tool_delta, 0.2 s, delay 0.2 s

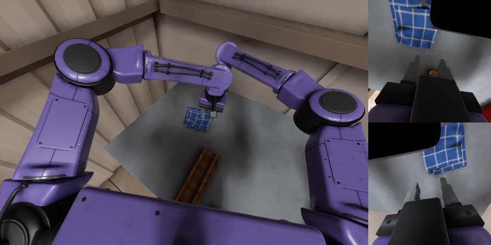R 151 470 463, -3 100 -8, -94 -1 34, 50. L 110 469 352, 1 100 3, 94 0 -34, 44. Base. Head 9 56. Camera 600, 0 83 56, 100 0 0

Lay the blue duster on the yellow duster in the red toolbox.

R501504532500500497500 L497500533500500497500 B500500500 E500499
